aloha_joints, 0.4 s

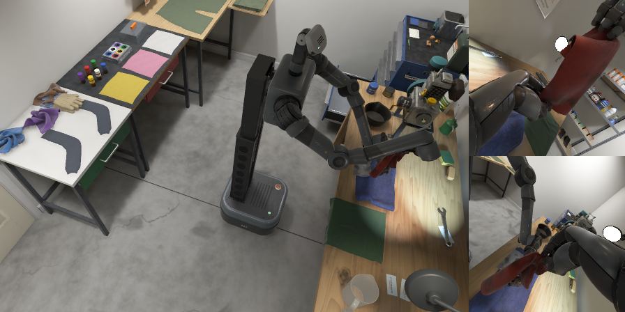R joints 60 18 -9 69 76 -104 -56, 639 -56 376, -3 15 -99, -13 98 15, 0, tips 15 46 120, 25 59 124, 6 60 124, -13 55 121. L joints 59 25 -102 46 36 57 125, 605 -58 201, -46 -89 -6, -89 46 0, 0, tips 17 -44 120, 24 -57 124, 6 -56 123, -13 -52 121. Torso joints 785. Base. Camera 141 -1218 1531, -16 57 -80, 94 35 6
[1.029, 0.435, -1.782, 0.806, 0.626, 0.992, 2.189, 0.00, 0.017, -0.044, 0.120, 0.024, -0.057, 0.124, 0.006, -0.056, 0.123, -0.013, -0.052, 0.121, 1.046, 0.308, -0.153, 1.205, 1.324, -1.811, -0.978, 0.00, 0.015, 0.046, 0.120, 0.025, 0.059, 0.124, 0.006, 0.060, 0.124, -0.013, 0.055, 0.121, 0.785, 0.000, 0.000, 0.000]

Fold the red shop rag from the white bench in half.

[1.047, 0.525, -1.761, 0.939, 0.602, 0.901, 2.163, 0.00, 0.021, -0.070, 0.106, 0.022, -0.035, 0.114, 0.006, -0.046, 0.120, -0.013, -0.051, 0.121, 1.030, 0.310, -0.138, 1.208, 1.319, -1.804, -0.906, 0.00, 0.021, 0.071, 0.106, 0.023, 0.040, 0.116, 0.006, 0.051, 0.120, -0.013, 0.055, 0.121, 0.785, 0.000, 0.000, 0.000]
